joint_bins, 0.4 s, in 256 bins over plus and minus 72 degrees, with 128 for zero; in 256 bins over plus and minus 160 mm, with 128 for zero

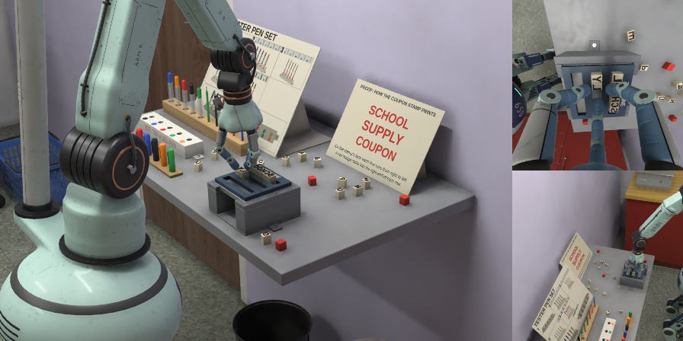R joints -19 10 127 -7 33 55, 352 120 119, 6 0 -100, 86 -51 5, 19, tips 0 -20 146, 20 11 146, -8 5 142. Torso joints 290. Base. Camera -531 -1244 868, 50 75 -43, 82 -57 -4

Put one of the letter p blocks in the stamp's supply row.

138 141 99 132 145 146 48 128 127 129 127 128 128 120 133 132 128 128 128 128
